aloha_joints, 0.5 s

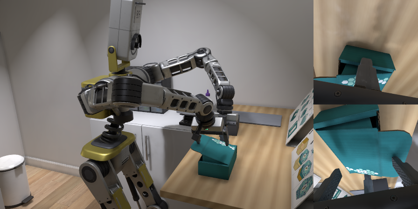R joints 111 32 -120 100 -58 43 -42, 457 -33 974, 6 50 -86, -100 -3 -8, 102. L joints 110 27 -124 93 -64 55 -36, 470 87 928, 1 -22 -98, 100 2 0, 0. Torso joints 406. Base. Camera 715 -1044 1450, -42 86 -29, 90 43 -4
[1.921, 0.477, -2.161, 1.629, -1.113, 0.965, -0.633, 0.00, 1.946, 0.563, -2.086, 1.752, -1.006, 0.750, -0.726, 0.93, 0.406, 0.000, 0.000, 0.000]

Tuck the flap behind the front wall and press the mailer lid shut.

[1.900, 0.464, -2.173, 1.614, -1.123, 0.955, -0.632, 0.00, 1.974, 0.565, -2.276, 2.003, -1.694, 0.419, -0.198, 0.93, 0.405, 0.000, 0.000, -0.001]
